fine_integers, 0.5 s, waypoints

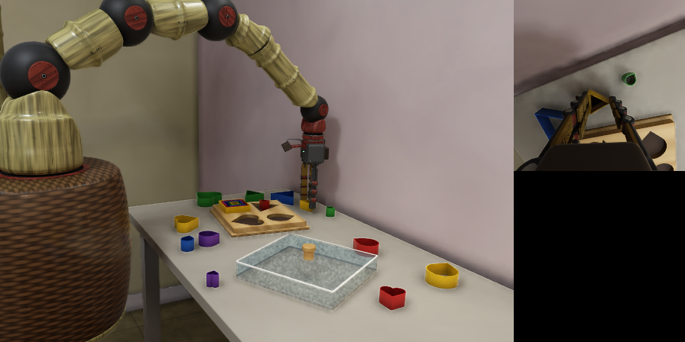R 794 79 35, 0 0 -100, -37 -93 0, 42. Base. Camera -90 -1054 446, 51 83 -22, 86 -52 2
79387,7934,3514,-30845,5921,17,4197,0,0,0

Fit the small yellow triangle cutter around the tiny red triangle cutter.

78977,8054,6519,-30833,5918,66,3996,-11,-16,0
